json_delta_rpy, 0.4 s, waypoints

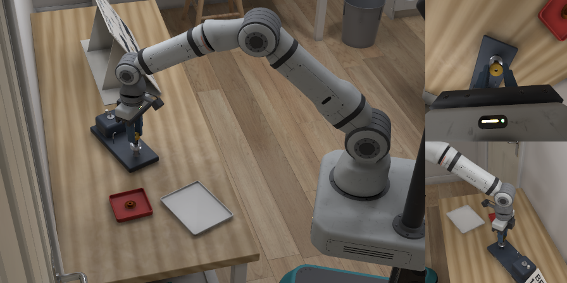R 700 0 94, 1 1 -100, 28 96 1, 27. Camera 166 1500 1356, 16 -76 -63, -98 -21 1

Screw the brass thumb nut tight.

{"arm": {"position": {"x": 0.2, "y": 0.1, "z": -0.3}, "rotation": {"roll": 0.0, "pitch": 0.0, "yaw": -44.4}, "grip": 0.15}}
